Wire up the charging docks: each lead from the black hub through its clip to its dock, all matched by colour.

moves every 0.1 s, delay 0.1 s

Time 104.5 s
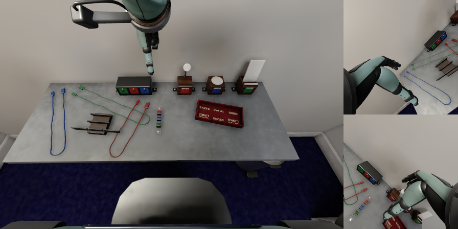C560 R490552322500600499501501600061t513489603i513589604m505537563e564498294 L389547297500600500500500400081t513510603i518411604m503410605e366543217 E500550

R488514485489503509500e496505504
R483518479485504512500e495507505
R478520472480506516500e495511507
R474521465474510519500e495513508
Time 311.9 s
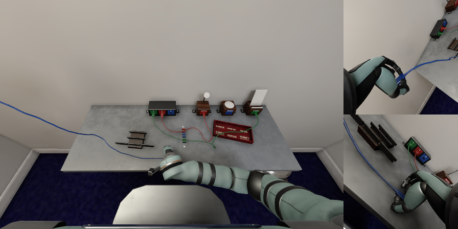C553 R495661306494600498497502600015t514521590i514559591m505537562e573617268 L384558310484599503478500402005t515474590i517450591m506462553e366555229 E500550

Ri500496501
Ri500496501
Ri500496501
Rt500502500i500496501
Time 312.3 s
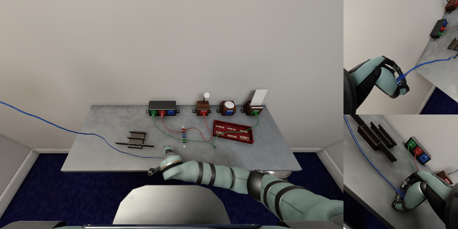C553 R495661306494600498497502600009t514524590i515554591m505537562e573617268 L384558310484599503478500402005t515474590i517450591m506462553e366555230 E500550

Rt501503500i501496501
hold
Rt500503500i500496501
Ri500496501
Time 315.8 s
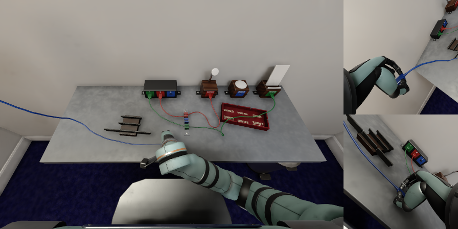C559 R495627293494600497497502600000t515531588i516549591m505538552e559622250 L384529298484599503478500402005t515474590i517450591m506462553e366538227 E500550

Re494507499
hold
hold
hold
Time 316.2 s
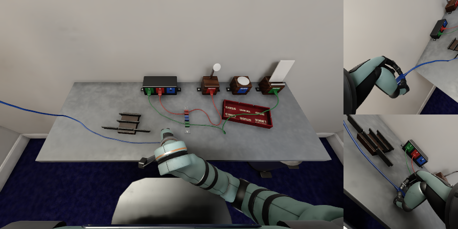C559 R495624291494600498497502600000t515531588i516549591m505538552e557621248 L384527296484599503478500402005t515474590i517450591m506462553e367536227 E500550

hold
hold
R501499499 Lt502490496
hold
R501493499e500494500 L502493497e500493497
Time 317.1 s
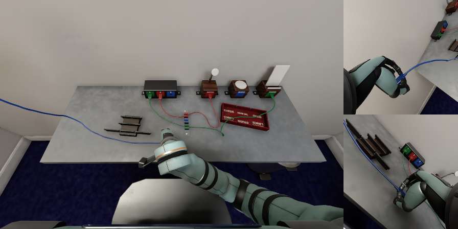C558 R495625295494600499497501600000t515530588i516549591m505538552e558620252 L384527299484599503478500402005t516474590i517450591m506462553e367534228 E500550

R501495500499500500500e502492501 L501495502
hold
R501500500
hold
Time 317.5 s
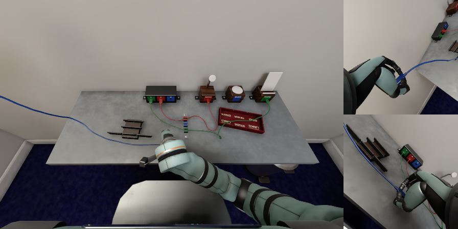C557 R495626297494600498497502600001t514530589i516548591m505538552e559622254 L384529302484599503478500402005t516474590i517450591m506462553e367536229 E500550

L502498498
hold
R501498500 L502497499
R502494508501499499500t502514495i504482484 L504488503500500501500
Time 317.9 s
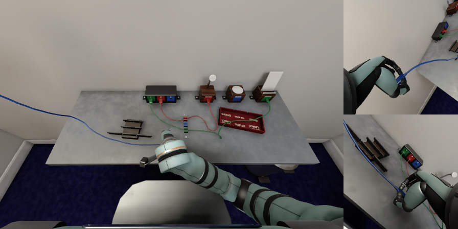C557 R495626297494600498497502600001t514530589i516548591m505538552e559622254 L385529302484599503478500402005t516474590i517450591m506462553e367536230 E500550

R504490517501497498500t502511497i504484486 L509476507500499501500
R507490525501497497500t501510497i503485487 L514468512500499502500
R508492529502498497500t501510497i503486489e504491525 L519464516500498502500
R509495531t501510496i503488490e509490527 L524470520500498502500
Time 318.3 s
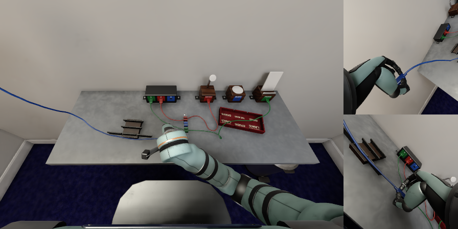C557 R498623305498600499494501600002t515528591i516548591m505538552e559619261 L389518306482598503479499402005t516474590i517450591m506462553e371523236 E500550

R510499531501501500500t500509496e512489524 L527480524501498501500
R511503530i502489491e515489521 L533489529501498501500
R513505528501502500500t500509497e520486522 L538495532501498500500
R516509522i502490492e525487518 L541499532501498500500
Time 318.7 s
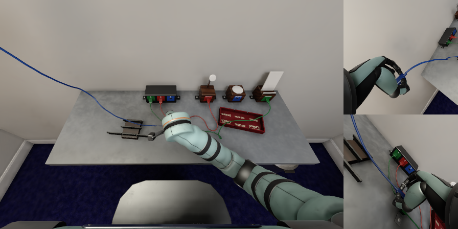C557 R502624319499600500495500600003t515527591i517548590m505538552e566614271 L401511318480598502483498402005t516474590i517450591m506462553e378510244 E500550

R519513514500500501500 L540500529501498500500
R522515507t501509496 L536505523501498499500
R523514503 L531511517
R521511501i502490493 L526517512501499498500
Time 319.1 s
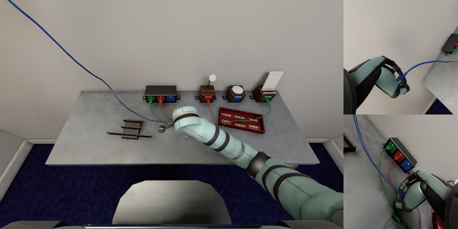C557 R510630325498600500495500600003t515527591i516548590m505538552e577611271 L417513330480598501486498401005t516474590i517450591m506462553e386502252 E500550

R520508500500499500500 L522520508
R519505499 L517520505500500498500
R519503499e520495496 L514516503500500498500
R513502499e514496498 L509509501
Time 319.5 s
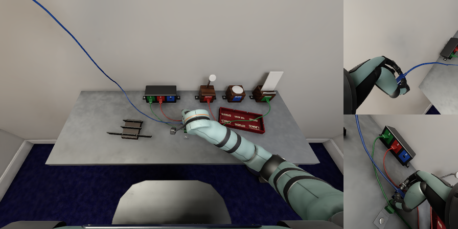C557 R518634325498600500494500600003t515527591i516548590m505538552e586610269 L426522334483599501487499401005t516474590i517450591m506462553e388502254 E500550

R506500499e505498500 L504502499500500499500
L501499498
hold
hold
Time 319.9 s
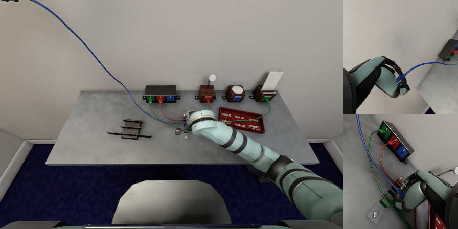C557 R521634325498600500494500600003t515527591i516548590m505538552e588609269 L427524334484599501487499401005t516474590i517450591m506462553e388502254 E500550

hold
hold
hold
R505499501500505501500i502491494
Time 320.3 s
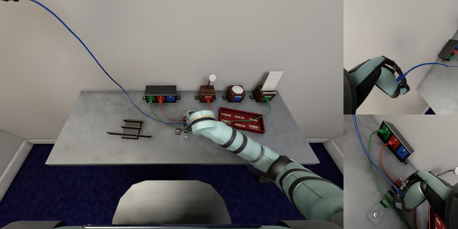C557 R521634325498600500494500600003t515527591i516548590m505538552e588609269 L427524334484599501486499401005t516474590i517450591m506462553e388502254 E500550

R510499502500509502500
R512501501501506502500
R511503499
R508504499500500499500
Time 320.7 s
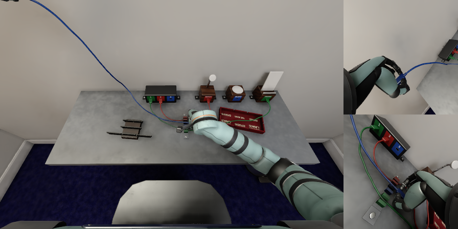C557 R524635326496600501503500600003t515527591i516548590m505538552e590610266 L427524334484599501486499401005t516474590i517450591m506462553e388502254 E500550

R504504499500500498500
R502503499500500497500
R501502499500500496500 L500499499
R501501500500500497500
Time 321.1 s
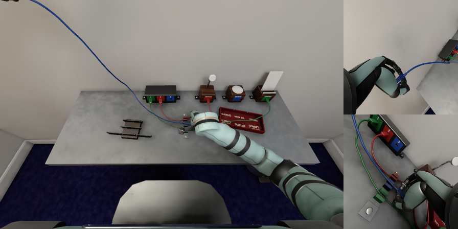C557 R526637326499600500503500600003t515527591i516548590m505538552e589610266 L427524334484599501486499401005t516474590i517450591m506462553e387502254 E500550

hold
hold
hold
R501498499500493498500
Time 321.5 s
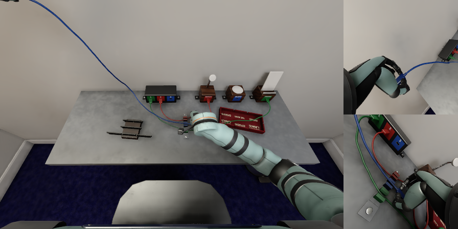C557 R526638326501600500503500600003t515527591i516548590m505538552e589610266 L427524334484599501486499401005t516474590i517450591m506462553e388502254 E500550

R502498499500488497500
R502499499500491497500
R501500499499496497500t500510496i502491495
R501500499
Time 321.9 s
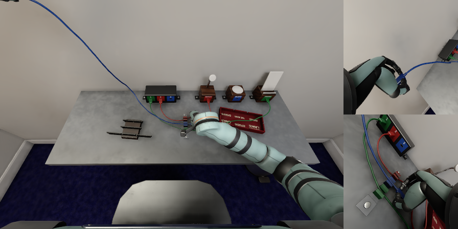C557 R527638326505600500490500600003t515527591i516548590m505538552e592608268 L427524334484599501486499401005t516474590i517450591m506462553e387502254 E500550

R502500499500500498500
R503500498501500498500
R503500498501500498500
hold
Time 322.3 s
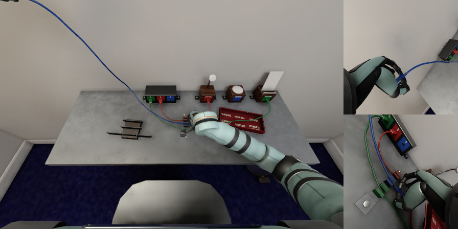C557 R528638326508600500490501600002t515529590i520548591m505538552e592608268 L427524334484599501486499401005t516474590i517450591m506462553e388502254 E500550

R502499499500500499500
R501499499
hold
hold
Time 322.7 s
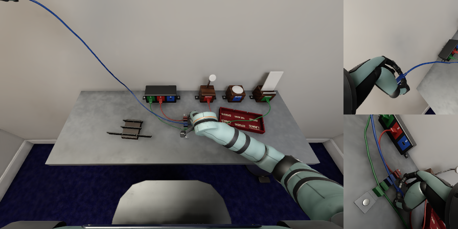C557 R528638326510600500490501600002t514529590i520548591m505538552e591608268 L427524334484599501486499401005t516474590i517450591m506462553e387502254 E500550

hold
Rt502508496i497490493 L503501497500501497500
L504504495500502493500
L504505494499503491500
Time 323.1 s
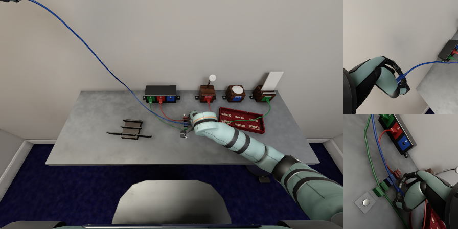C557 R528638326510600500490501600001t515529590i521548591m505538552e591608268 L428525333487599501485499401005t516474590i517450591m506462553e386503253 E500550

L504505494499503491500
L505505495499503492500
L505505495499503492500
L505505494499503491500
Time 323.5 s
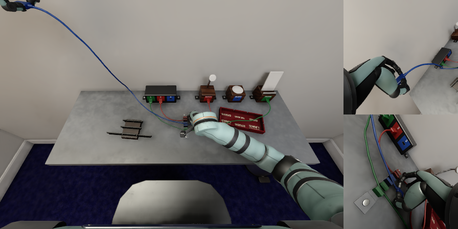C557 R528639326510600500491501600001t515529590i522547591m505538552e591608268 L430528332500600500481500402005t516474591i517450591m506462553e383506252 E500550

Rt503508497 L504504494499502492500
L503502496499501495500
Ri496490493
hold
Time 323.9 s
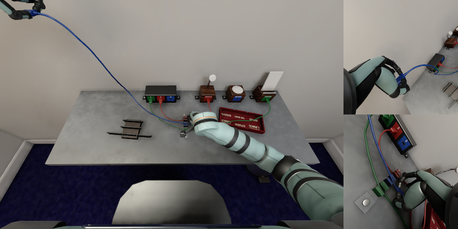C557 R528638326510600500491501600002t516529590i522547591m505538552e591608268 L432530330510600498478500402005t516474591i517450591m506462553e381508250 E500550

hold
Ri502492495
hold
hold
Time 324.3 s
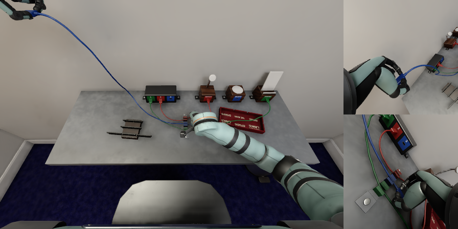C557 R528639326510600500490501600003t517528591i516548591m505538552e591608268 L432530330510600498478500402005t516474591i517450591m506462553e381508251 E500550

hold
hold
hold
R500499499500500497500e497498505 L502499499
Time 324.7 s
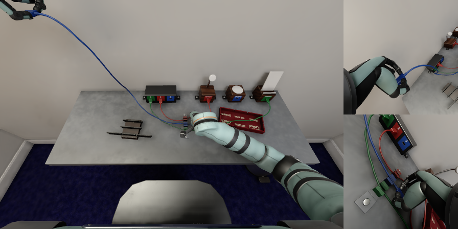C557 R528639326510600500490501600003t517528591i516548591m505538552e591608268 L432530330510600498478500402005t516474591i517450591m506462553e381508251 E500550

R500499499499499493500 L504500500
R500498500499499491500 L505501500
R500498500500499491500 L506502500
R501499499500500493500 L507502500
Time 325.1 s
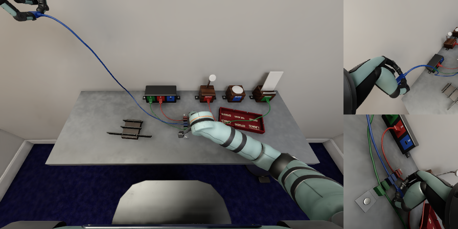C557 R528638326520598499489503599003t517528591i516548591m505538552e588608271 L433531331510599498478500402005t516474591i517450591m506462553e382508251 E500550

R502500499500499495500 L508502500
R505500501500493497500 L508501500
R508499504500487499500 L507501500
R509498507500484502500 L506501500e501501504
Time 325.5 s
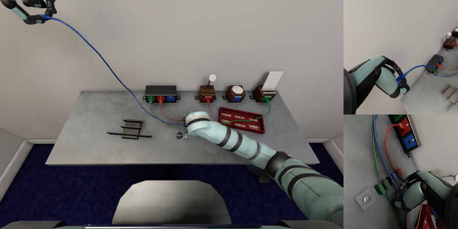C557 R529639327527596501482504598003t517528591i516548591m505538552e591606273 L436532331510600498478500402005t516474591i517450591m506462553e383507252 E500550

R510498508500484504500 L505501499e500502504
R507498505500489503500t500510496 L503500499
hold
hold
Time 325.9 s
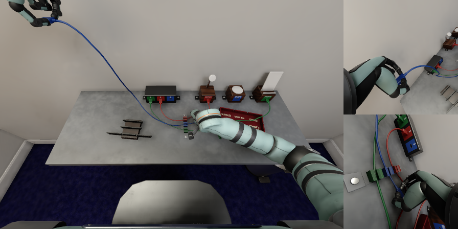C557 R532639330523597506464503593002t517528591i516548591m505538552e598600274 L437533332510600498478500402005t516474591i517450591m506462553e383508253 E500550

hold
hold
R501499499
hold
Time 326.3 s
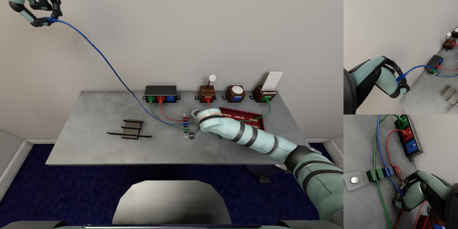C557 R532639330523597506464503593002t516528591i516548591m505538552e598600274 L437533332510600498478500402005t516474591i517450591m506462553e383508253 E500550

hold
hold
R507495502500497502500 L506504500
R514490505500493503500 L513510501500501500500
R519487507500492502500 L518514501500501501500
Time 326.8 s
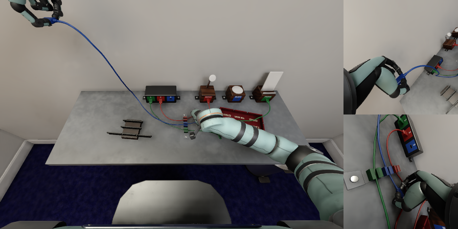C557 R534638331521598506461502592002t516528591i516548591m505538552e603597273 L439535332510599498478500402005t516474591i517450591m506462553e384507254 E500550

R522484506500492501500 L519517501501501501500
R524483505500491501500 L518520501501501501500
R525483505500489500500 L516521500500501501500
R528487505500487500500 L515523500500502501500
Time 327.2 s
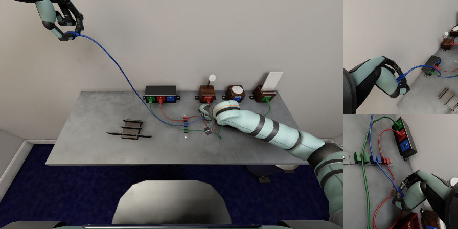C557 R544632333518598509449502586002t516528591i516548591m505538552e613587271 L446544333508600499477500403005t516474591i517450591m506462553e386506258 E500550

R531491505500485500500 L514526501501503502500
R532495504499483500500 L512528501501502503500e506503513
R532497504499482500500 L511529500501502503500
R532497504500482500500 L511530500501503503500
